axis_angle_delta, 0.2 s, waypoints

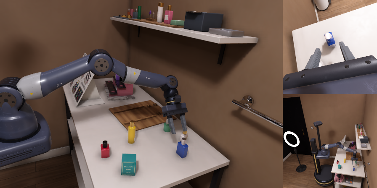R 661 -354 109, -11 -57 -81, -98 17 1, 54. Base. Camera 48 -845 605, 56 73 -40, 81 -59 7

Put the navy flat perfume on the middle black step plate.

position: 0.0 -1.0 0.0; rotation: -0.32 0.00 -0.95 1.7
base: 0.0 0.0 0.0
